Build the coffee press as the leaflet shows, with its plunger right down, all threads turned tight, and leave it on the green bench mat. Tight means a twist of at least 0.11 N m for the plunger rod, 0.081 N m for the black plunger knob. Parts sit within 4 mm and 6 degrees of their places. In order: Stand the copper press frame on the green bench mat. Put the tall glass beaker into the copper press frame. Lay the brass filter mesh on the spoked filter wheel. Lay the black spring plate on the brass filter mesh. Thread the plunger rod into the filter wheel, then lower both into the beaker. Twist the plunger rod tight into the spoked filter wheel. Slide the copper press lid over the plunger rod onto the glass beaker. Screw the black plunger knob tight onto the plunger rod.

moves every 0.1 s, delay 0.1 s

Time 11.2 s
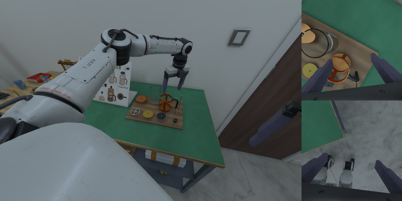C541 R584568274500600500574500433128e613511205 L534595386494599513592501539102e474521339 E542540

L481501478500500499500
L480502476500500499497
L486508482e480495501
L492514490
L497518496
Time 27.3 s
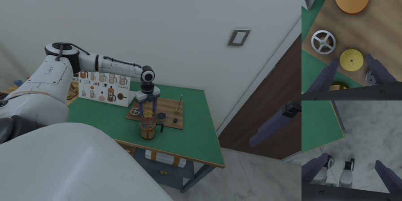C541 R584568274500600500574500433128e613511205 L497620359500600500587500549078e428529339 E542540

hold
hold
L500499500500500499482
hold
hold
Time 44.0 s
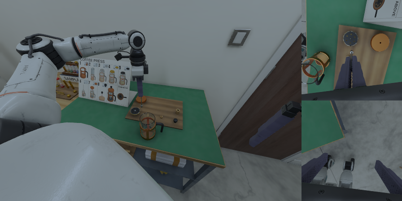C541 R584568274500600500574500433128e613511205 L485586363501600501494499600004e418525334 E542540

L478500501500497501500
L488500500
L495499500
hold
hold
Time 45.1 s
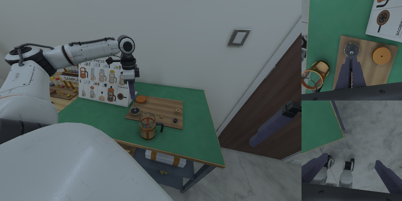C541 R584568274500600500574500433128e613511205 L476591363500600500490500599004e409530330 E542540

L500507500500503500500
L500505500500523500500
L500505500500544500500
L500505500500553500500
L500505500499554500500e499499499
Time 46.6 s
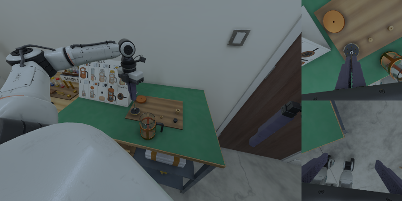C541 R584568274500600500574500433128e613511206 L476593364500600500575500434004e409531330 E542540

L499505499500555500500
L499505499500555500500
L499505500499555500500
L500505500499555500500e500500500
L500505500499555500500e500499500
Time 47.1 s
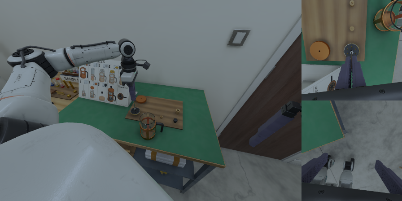C541 R584568274500600500574500433128e613511206 L476593364500600500482500402004e409532330 E542540

L500505500500555500500e501498500
L499505500500555500500
L499505500500556500500
L499505500500556500500
L500505500500555500500
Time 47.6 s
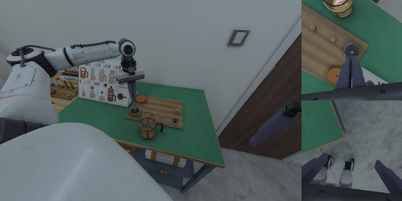C541 R584568274500600500574500433128e613511206 L476593364500600500406500465004e409531330 E542540

L500505500500555500500
L500505500500555500500
L499505501500555500500e499499499
L499505501499551500500e499498499
L500505501500532500500
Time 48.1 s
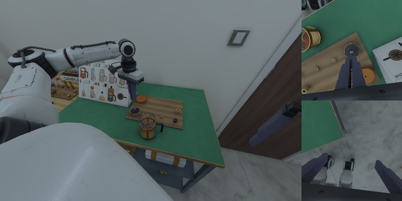C541 R584568274500600500574500433128e613511206 L476593364500600501422499563004e409532330 E542540

L500505500500512500500
hold
hold
L500501500500487500500
L500496500500472500500
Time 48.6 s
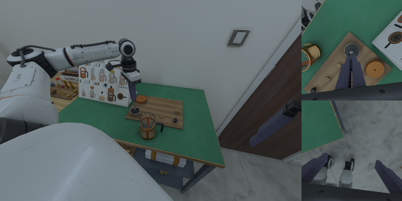C541 R584568274500600500574500433128e613511206 L476593364500600500443500582004e409531330 E542540

L500488500500460500500
L500481500500452500500
L501476498500449500500
L502474496500448500500e502490500
L503473494500447500500e504489501
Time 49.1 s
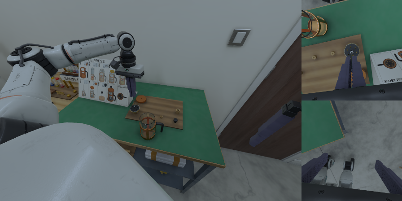C541 R584568274500600500574500433128e613511205 L476586363500600500402500520004e410530330 E542540

L505473492500447500500e504490501
L507476490500448500500e506490502
L507477487500448500500e506488501
L509479484499448500500
L510482482499447500500
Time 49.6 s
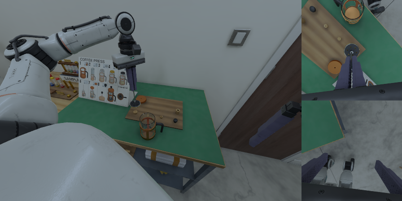C541 R584568274500600500574500433128e613511205 L479572358500600500430500429004e412525330 E542540

L511484481500447500500
L512486480500447500500
L512488478499448500500e507487500
L513490478499448500500e506485499
L513491477500447500500e507486499
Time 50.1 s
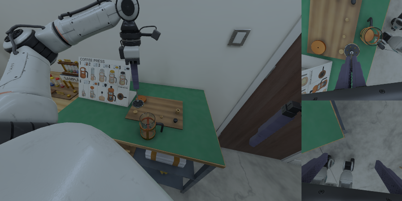C541 R584568274500600500574500433128e613511205 L485563347500600500521500402004e416519331 E542540

L513492477500447500500e507487499
L513492477500447500500e508486499
L513492477499447499500e508485498
L512493479499447499500e507485497
L510494482500447500500e507485496
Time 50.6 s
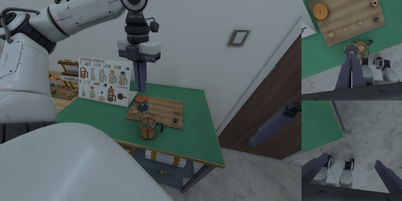C541 R584568274500600500574500433128e613511205 L493559335500600500594500465004e420511330 E542540

L509498485500448500500e506487496
L507501489500448499500e503489496
L504504493500447499500e500492496
L502507496500449500500e499493496
L501506498499456500500
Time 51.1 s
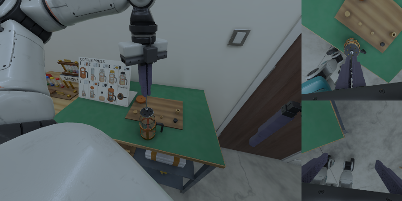C541 R584568274500600500574500433128e613511205 L497559327500600501580499559004e423504328 E542540

L501505499500466499500
L500504500500481499500
L500503500500494500500
hold
hold
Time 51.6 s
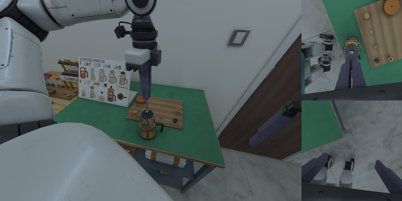C541 R584568274500600500574500433128e613511205 L497561327501600500541500591004e422503327 E542540

hold
L499506500
L499512500
L500513501
L500512500
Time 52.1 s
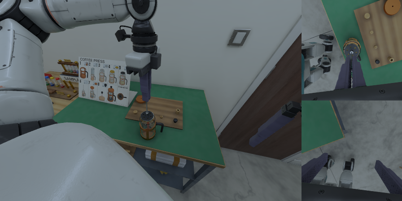C541 R584568274500600500574500433128e613511205 L497564327500600500541500591004e422504328 E542540

L500510500
L500507500
hold
L500501500
hold
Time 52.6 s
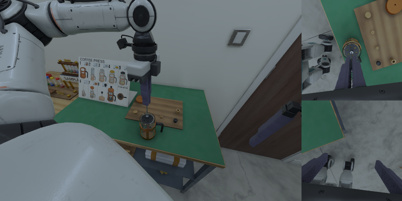C541 R584568274500600500574500433128e613511205 L497569327500600500541500591004e422506329 E542540

hold
L500509500
L500520500e500504502
L500530500e500509505
L500535500e501516508
L500538500e501519509
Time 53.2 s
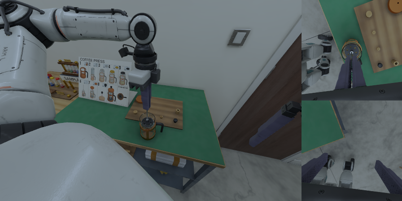C541 R584568274500600500574500433128e613511205 L497577327500600500541500591004e422508330 E542540

L500536500
L500529500
L500521500e501514505
L500515500
L500511500500503500500
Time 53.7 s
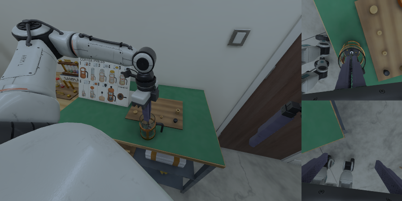C541 R584568274500600500574500433128e613511205 L497594327500600500541500591004e423516334 E542540

L500506500500523500500
L500505499500544500500
L500505500500553500500
L499505500500555500500e499502500
L499505500500556500500
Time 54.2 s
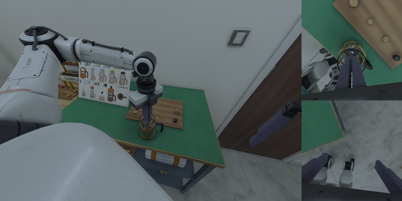C541 R584568274500600500574500433128e613511206 L497596327500600500582500557004e423519335 E542540

L499505499500556500500
L499505500500555500500
L499505500500555500500e500502500
L499505500500556500500
L499505499500556500500
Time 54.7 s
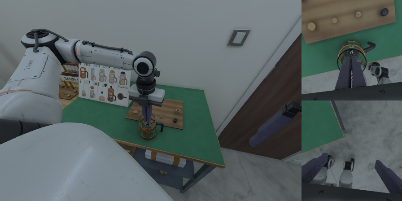C541 R584568274500600500574500433128e613511206 L497596327500600500591500458004e423520335 E542540

L499505499500555500500
L499505500500555500500e500503501
L499505500500556500500e500501500
L499505500500556500500e500502500
L499505500500556500500e500505501
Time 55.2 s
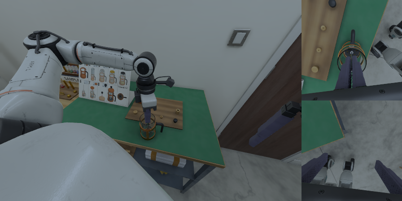C541 R584568274500600500574500433128e613511206 L497597327500600500510500400004e423522336 E542540

L499505500500555500500e500504501
L499505500500555500500e500502500
L499505500500556500500
L499505500500556500500
L499505500500555500500
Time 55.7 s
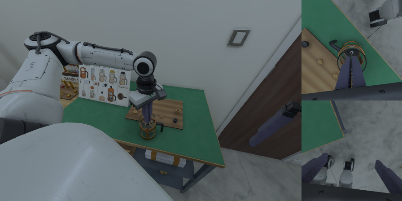C541 R584568274500600500574500433128e613511206 L497596327500600500419500441004e423523336 E542540

L499505500500555501500e500501501
L499505500500556501500
L499505500500556500500
L499505500500556500500e499503500
L499505500500556500500e500501500
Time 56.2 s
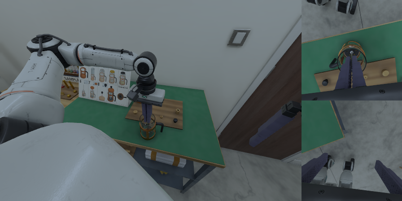C541 R584568274500600500574500433128e613511206 L497596327500600500408500540004e423524336 E542540

L499505500500555500500e500502500
L499505500500555500500e500502500
L499505500500552500500
L499505500500533500500
L499505500500512500500
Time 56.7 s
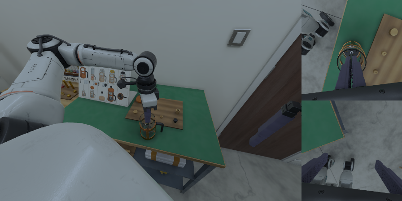C541 R584568274500600500574500433128e613511206 L497596327500600500486500599004e423525336 E542540

hold
hold
L499503500500500500513
L499500500500497500500
L499500500500478500500
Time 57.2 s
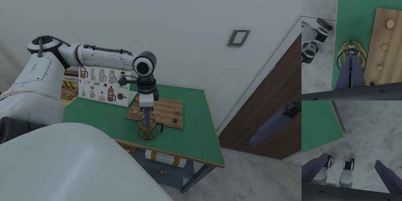C541 R584568274500600500574500433128e613511205 L497596327500600500496500600004e423525336 E542540

L500500500500458500500
L500499499500450500500e501497500
L500500500500448500500
L500500500500448500500
L500500500500448500500e501496499
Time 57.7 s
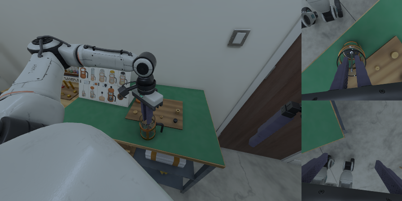C541 R584569274500600500574500433128e613511205 L497597327500600500424500566017e423525336 E542540

L500500500500448500500
L500500500500448500500
L500500500500448501500e501497500
L500500500500448501500
L500500500500447500500
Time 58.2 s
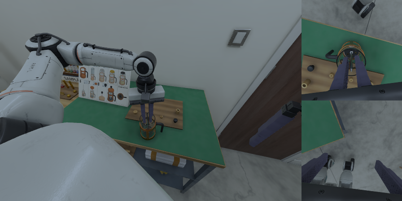C541 R584568274500600500574500433128e613511205 L497596327500600500404500473017e423523336 E542540

L500500500500447500500e499496499
L500500500500448500500
L501500500500448500500
L500501500500448500500
L500500500500448500500e500496499
